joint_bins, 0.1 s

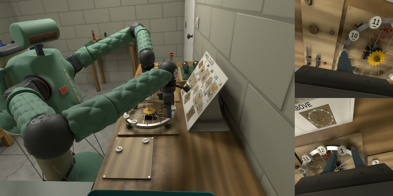R joints 103 47 -96 104 -81 91 -124, 772 -214 72, 0 0 -100, 2 -100 0, 45. L joints 111 28 -102 112 105 -81 82, 665 -24 79, 0 0 -100, 2 -100 0, 0. Torso joints 510. Base. Camera 780 -946 559, -13 87 -48, 99 10 -8

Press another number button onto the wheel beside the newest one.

129 135 129 136 128 129 133 97 128 128 128 128 128 128 128 0 128 128 128 128
